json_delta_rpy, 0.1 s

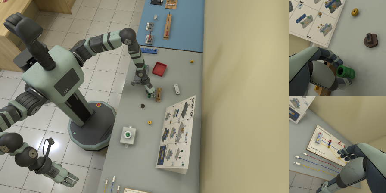R 479 -343 386, 0 0 -100, 100 0 0, 81, tips 13 -10 103, 18 89 104, 3 90 105, -11 90 102. L 474 330 37, 0 0 -100, -98 22 0, 32, tips 13 -16 105, 20 -61 105, 6 -61 105, -8 -34 55. Base. Camera 800 -204 1241, -26 37 -89, 83 55 -1

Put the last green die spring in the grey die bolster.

{"left": {"grip": 0.30, "thumb": {"thumb_x": 0.0, "thumb_y": -2.3, "thumb_z": 0.0}, "index": {"index_x": 0.0, "index_y": 1.7, "index_z": 0.0}, "middle": {"middle_x": 0.0, "middle_y": 1.7, "middle_z": 0.0}}}
